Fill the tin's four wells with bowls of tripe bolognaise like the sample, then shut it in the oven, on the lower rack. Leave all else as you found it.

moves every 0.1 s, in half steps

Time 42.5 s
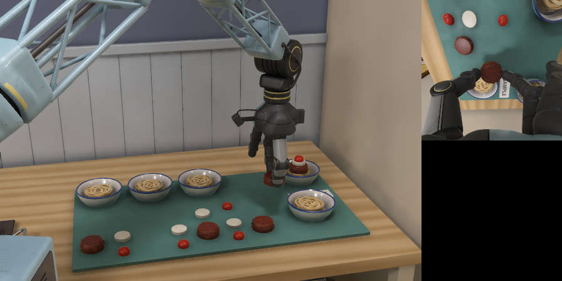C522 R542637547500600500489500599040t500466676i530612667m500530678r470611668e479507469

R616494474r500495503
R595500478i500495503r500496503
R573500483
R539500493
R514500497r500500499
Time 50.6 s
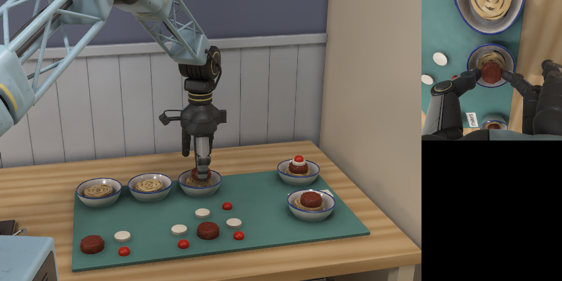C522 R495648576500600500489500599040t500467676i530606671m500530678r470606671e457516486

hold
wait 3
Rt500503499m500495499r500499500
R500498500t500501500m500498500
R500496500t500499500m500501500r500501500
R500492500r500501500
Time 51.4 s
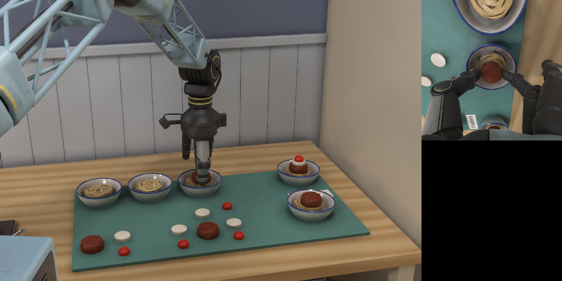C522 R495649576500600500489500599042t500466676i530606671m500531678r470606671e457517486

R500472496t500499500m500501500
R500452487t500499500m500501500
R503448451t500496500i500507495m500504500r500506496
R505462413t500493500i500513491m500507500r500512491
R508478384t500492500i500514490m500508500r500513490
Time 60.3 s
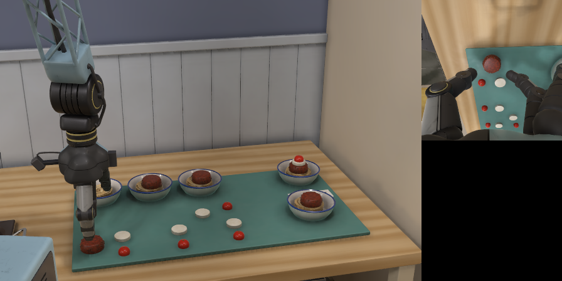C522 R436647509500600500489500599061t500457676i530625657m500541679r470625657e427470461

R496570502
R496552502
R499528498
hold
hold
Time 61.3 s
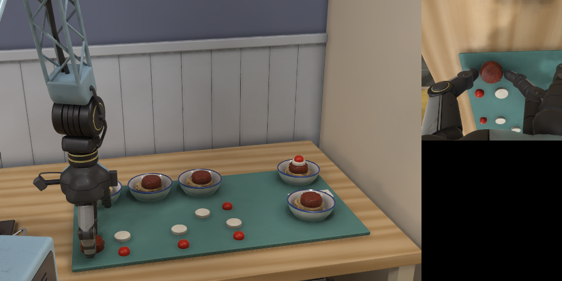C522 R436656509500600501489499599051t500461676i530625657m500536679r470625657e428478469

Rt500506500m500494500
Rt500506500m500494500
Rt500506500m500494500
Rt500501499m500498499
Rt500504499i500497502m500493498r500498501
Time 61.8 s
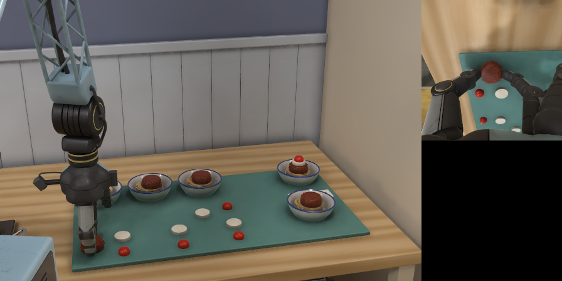C522 R436656509500600501489499599042t500466676i530624657m500531679r470624657e428478469

Ri500493506r500495504
R499486503t500505499i500493506m500493498r500493506
R498462505i500492506r500492506
R498432517i500492506r500492506
R499406532i500492505r500493505
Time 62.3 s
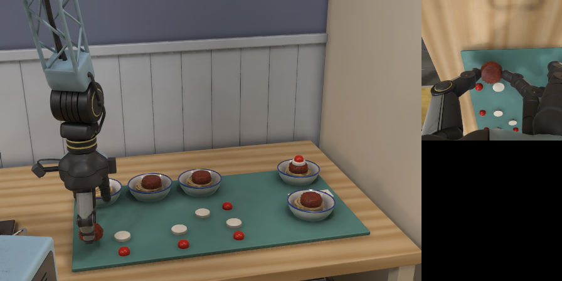C522 R435647511500600501489499599040t500466676i530613666m500530678r470614666e427474465

R496410564i500493505r500493505
R493436601i500494504r500494504
R491470630
R491490643
R490498642r500498501
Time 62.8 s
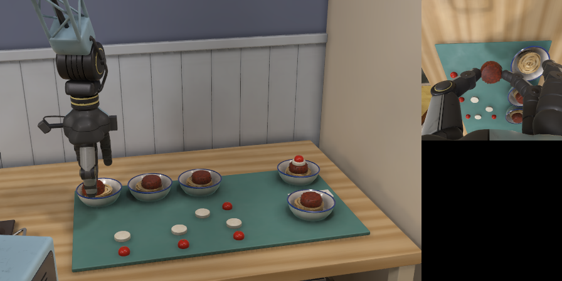C522 R433635539500600500489500599040t500466676i530606671m500530678r470607670e423474466

R490502637e481566562
R490506621e483564557
R491508598e491556546
R496506564502500499500e498538530
R500502530
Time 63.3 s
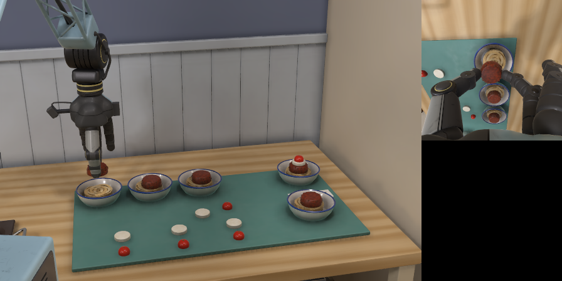C522 R431636564500600499489501599040t500466676i530606671m500530678r470606671e420489479

R499500507
hold
hold
R500530500
R500558500
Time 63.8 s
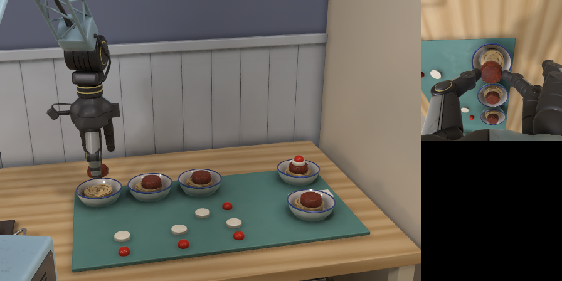C522 R431640564500600500489500599040t500466676i530606671m500530678r470606671e420490480

R499568503
R499552503
R498526501
R500510500
hold
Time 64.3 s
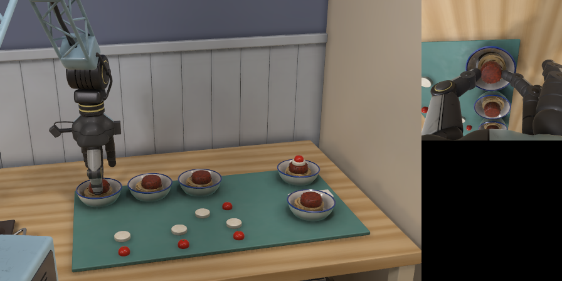C522 R431649565500600500489500599040t500466676i530606671m500530678r470606671e420497484

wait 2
R500498500t500502499m500497499
Rt500499500m500499500
R500496500m500501500
R500494500t500499500
R500480500t500499500m500501500
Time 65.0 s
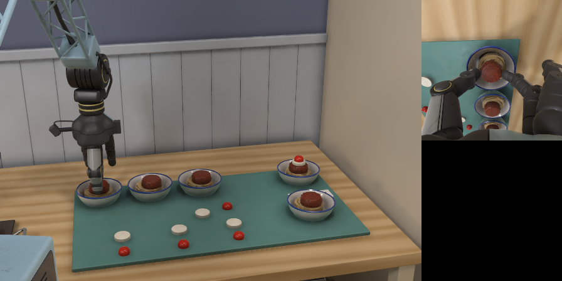C522 R431648565500600500489500599042t500465676i530606671m500531678r470606671e420497484

R500468500t500498500m500502500
R500464500t500495500i500509494m500506500r500509494
R500470500t500492500i500514490m500509500r500514490
R500482500t500494500i500514489r500514490
Ri500510492r500510492
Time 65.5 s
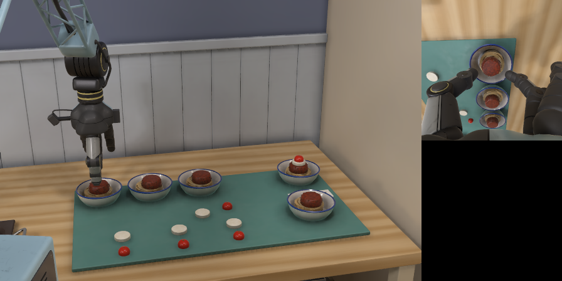C522 R431641565500600500489500599057t500459676i530619661m500539678r470619661e420492481

Ri500506495r500506495
Rr500504497
hold
Rt500497501i500501499m500503501
Rt500485504m500515503
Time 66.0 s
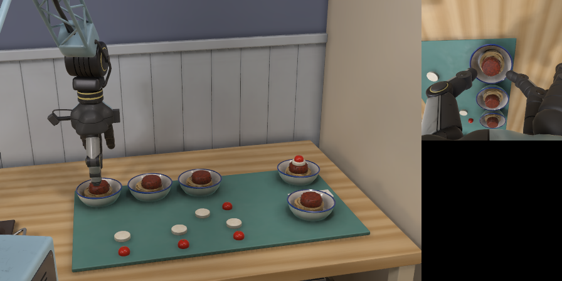C522 R431641565500600500489500599062t500456677i530624657m500542679r470625657e420492481

Rt500467504m500532503
Rt500456500m500540500
Rt500467497m500534496
Rm500520496
Rt500488496
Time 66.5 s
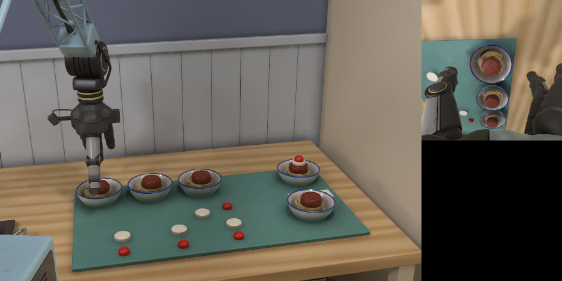C522 R431641565500600500489500599150t500414678i530624657m500588679r470624657e420492481

Rt500493497
hold
R502500495500498500500t500502499m500496500
R505498488500496500500t500506500m500493500
R508498485500492500500t500509500m500491500
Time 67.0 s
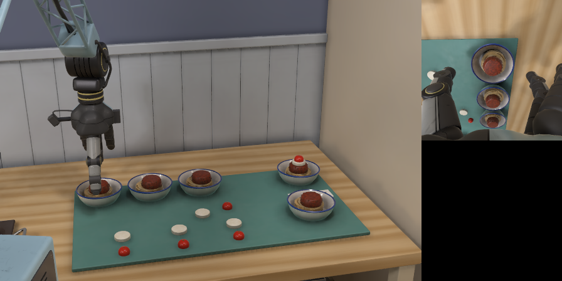C522 R432641563500600500487500599148t500412676i530624657m500584678r470624657e420492481

R507498483500492500500t500510500m500490500
R507500483500492500500t500510500m500490500
R507500483500492500500t500508500m500490500
R508500482500492500500t500507500m500490500
R509498484500492500500t500506500m500489500
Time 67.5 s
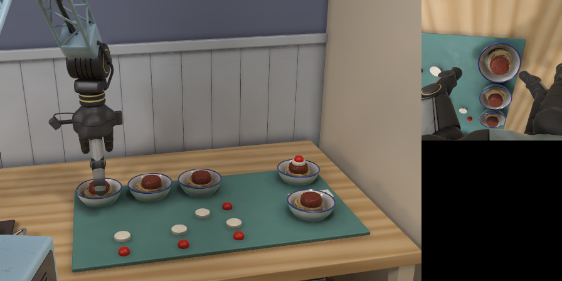C522 R433641559500600500480500598119t500426677i530624657m500568679r470624657e422489479

R509498479500492500500t500507499m500489499
R511498474500490500500t500507499m500489499
R513500470500488500500t500508500m500490500
R514500467500486500500t500508500m500489501
R512500468500486500500t500509500m500489499
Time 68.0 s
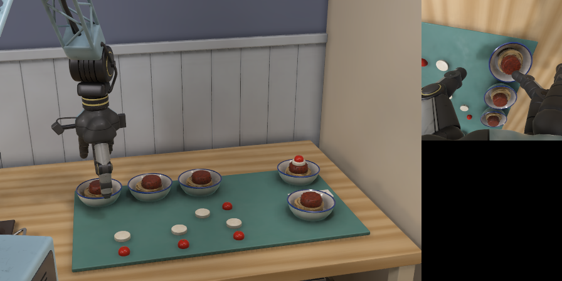C522 R436641552500600501470500595092t500436676i530624657m500552678r470624657e426486476

R512498468500486500500t500509500m500488493
R513500470498488501500t500509500m500489488
R515500469498488501500t500509500m500490485
R513502470500488500500t500509500m500496493
R512502468500486500500t500509496m500496494
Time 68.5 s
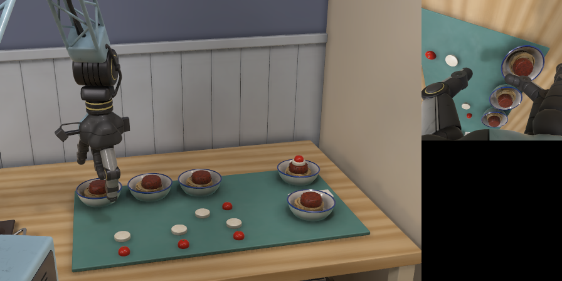C522 R440641545500600501460499591064t500448676i530624657m500536663r470624657e430482472

R512504468500486500500t500510491m500497497
R513504470500486500500t500511486m500497497
R513504470500486500500t500511485
R513504470500486500500t500506495m500498499
R513504470500486500500t500501502i500496503m500494498r500498502
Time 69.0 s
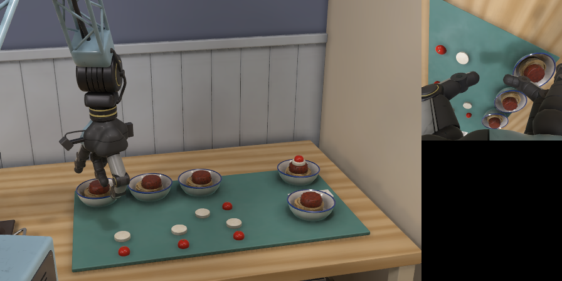C522 R443642537500600501448499586044t500464661i530624657m500532660r470624657e434480469

R513504470500486500500t500497501i500501500m500500501r500500499
R513504470498486501500t500501496m500502501
R511508474498486501500t500500498i500502499m500501500
R509510475500488500500t500501499m500501500r500503497
R509510475500488500500t500502499m500501500r500503497
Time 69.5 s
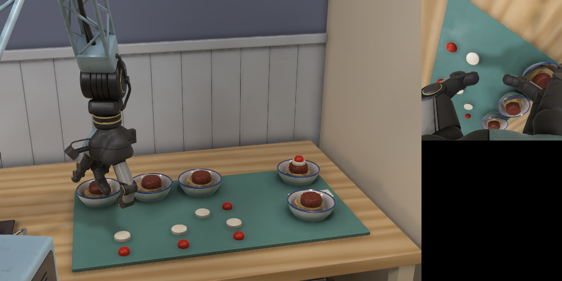C522 R446644530500600501439499579044t500464659i530625657m500532660r470620661e438478467

R510506476500488500500r500503497
R512508475500486500500r500503497
R510508476500486500500i500501499r500503497
R509508475500486500500r500503497
R509508479500490500500
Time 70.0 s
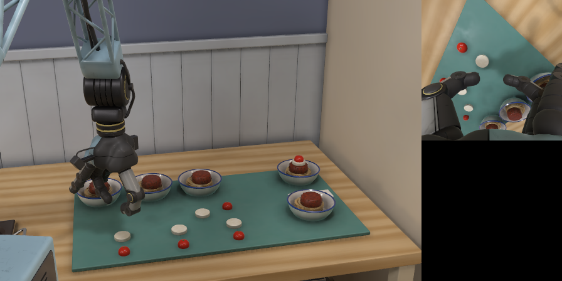C522 R448646524500600501429499571044t500465658i530623658m500532660r470616664e442477465

R509508484500492500500i500502498
R506508486500492500500
R504506486500492500500r500506495
R505506488500492500500
R506506490500492500500
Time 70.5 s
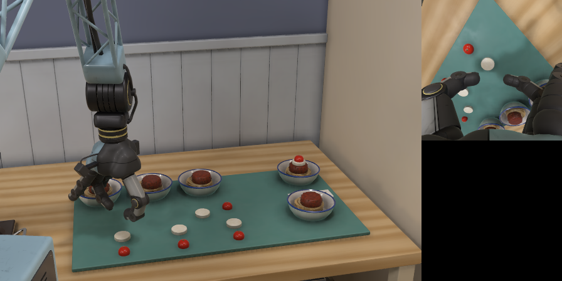C522 R450648521500600501425499566044t500465658i530623659m500532660r470618663e444477464

R505508488500494500500r500505496
R505508488500494500500r500505496
R503506489500494500500r500505496
R503502494r500504496
hold
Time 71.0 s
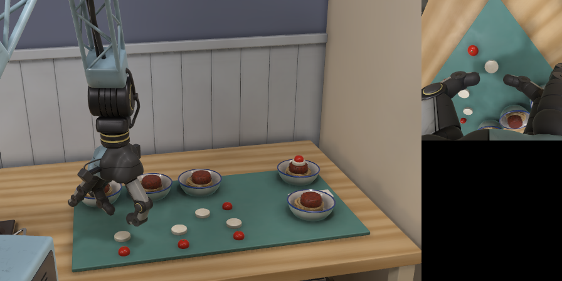C522 R451649518500600501422499563044t500465658i530623659m500532660r470622659e446478464

Rr500503497
hold
R500504500r500505496
R500520500
R500538500r500502498
R499552498
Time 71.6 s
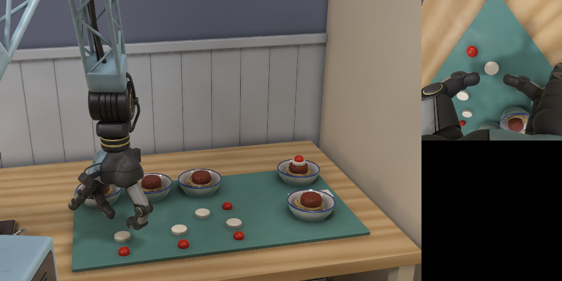C522 R451652518500600501422499563044t500465658i530623659m500532660r470625657e446480467

R499552498
R499544498
R500532500
R500516500
hold
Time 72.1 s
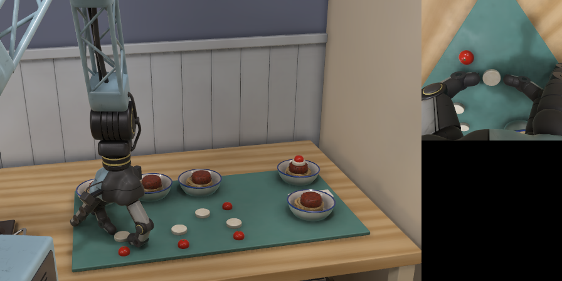C522 R451662518500600501422499563043t500466658i530623659m500532660r470625657e447487472

hold
hold
R499502498t500504500i500502498m500497500
R500500500t500506500m500495500
hold
Rt500504500m500496500
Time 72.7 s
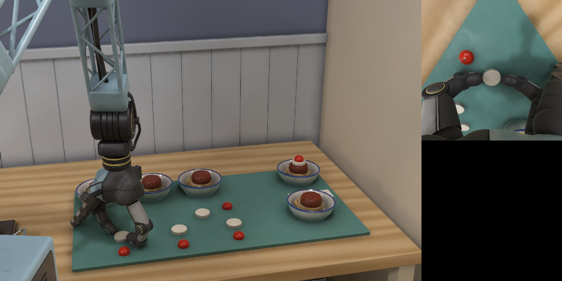C522 R451662518500600501422499563035t500470658i530622659m500528660r470625657e446487472

Rt500503500m500496500
Rm500496500
Rt500498500m500500501
Rt500500499i500501499m500497499r500497503
Rt500501499i500496503m500496498r500493506
R500498500t500503499i500494505m500495498r500493506
R498480501i500494505r500492506
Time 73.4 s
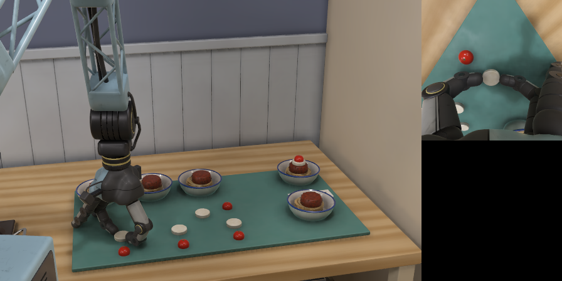C522 R451662518499600501422499563030t500471657i530617664m500525659r470618662e447487472

R499458503t500503499i500495504r500492506
R496422509499500498500t500503499i500496503r500492506
R492398518r500492505
R479396550t500502500m500497500r500494504
R468416583t500502500i500499501r500496503
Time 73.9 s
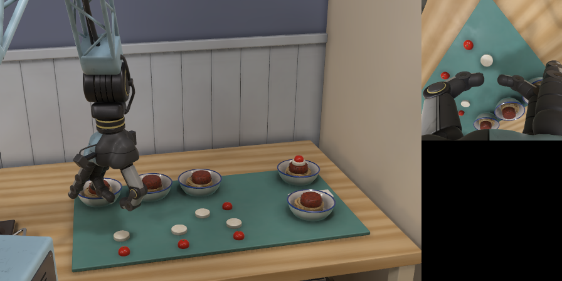C522 R449643523500600501422500563024t500474657i530612668m500521658r470607670e443475462

R453450616t500501501i500513489m500500502r500517487
R446478631t500504501i500513489m500497502e463540549
R446496627t500505501e464554560
R467502582t500505500m500495500e478536539
R489502531t500504500m500495500e492514515
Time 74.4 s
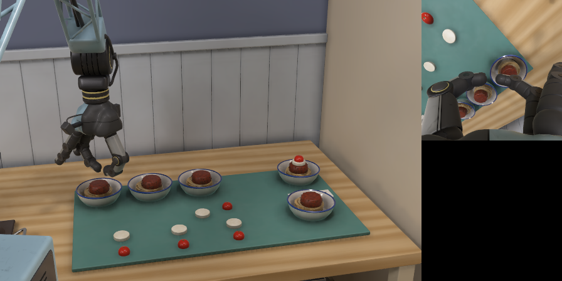C522 R437637551500600499422501563014t500479658i530621661m500516660r470624657e436483472

Rt500504500m500495500
Rt500504500m500495500
Rt500504500m500495500
R500500500500500500500t500504500m500495500
Rt500504500m500495500
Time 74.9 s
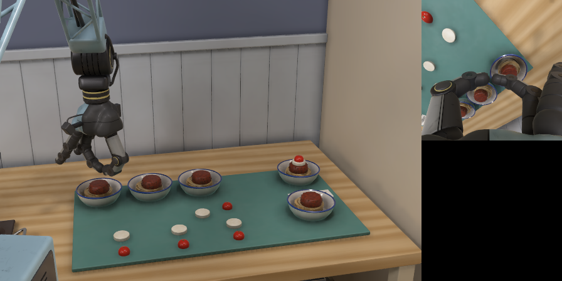C522 R437637551500600500422500563001t500484658i530621661m500509660r470624657e436483472

R502502495t500499500i500505496m500506500
R507508480t500494500m500511500
R517514464t500490500i500503497m500514500
R520518453t500488500m500513500
R523522446t500488501m500512500
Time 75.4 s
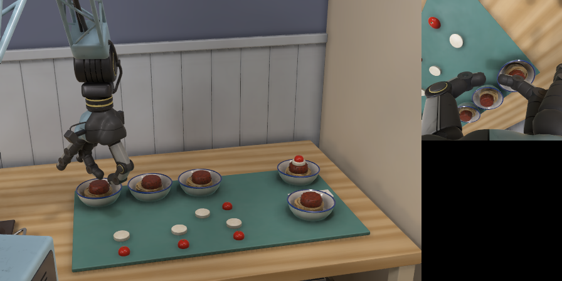C522 R440640544500600500422500563025t500475658i530625657m500523660r470624657e437481470

R526524438t500489500m500511500
R527528433
R527528433
R525526437
R523522442t500499500
